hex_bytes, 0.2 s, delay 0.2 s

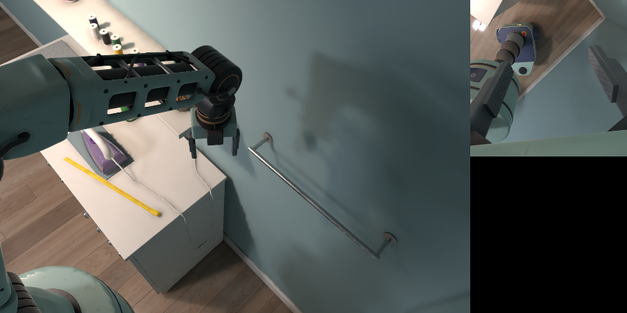R -20 621 411, 0 100 0, 99 0 11, 80. Camera 2039, 4 84 54, 100 -4 0

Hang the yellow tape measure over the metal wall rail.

8D16639807FC7FE6E0000
